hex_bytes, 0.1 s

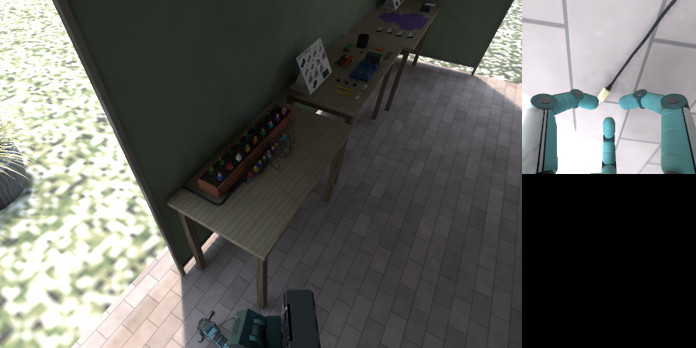R -376 2118 576, -8 99 -6, 58 0 -82, 33, tips 0 -25 136, 21 12 136, -21 12 136. Base. Camera 2154, -1 73 68, 100 1 0

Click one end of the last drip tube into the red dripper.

8047FD805800800800C61800800800800800800800800800800800800
